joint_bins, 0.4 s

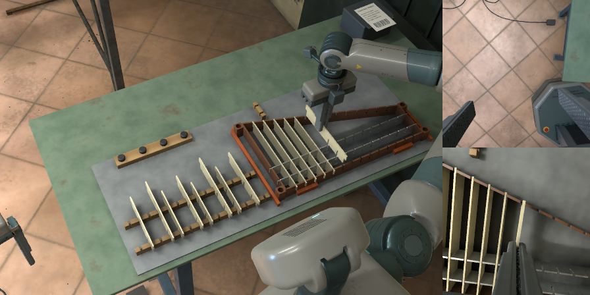R joints 122 77 -122 112 -84 87 45, 486 -496 79, 0 1 -100, -21 -98 -1, 2. L joints 129 61 -109 112 -68 97 -131, 505 363 238, 0 0 -100, 0 -100 0, 128. Torso joints 630. Base. Camera -139 324 1257, 49 -38 -79, -61 -79 0

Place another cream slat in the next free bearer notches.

128 128 128 128 128 128 129 0 128 128 128 128 128 128 128 255 128 128 128 128
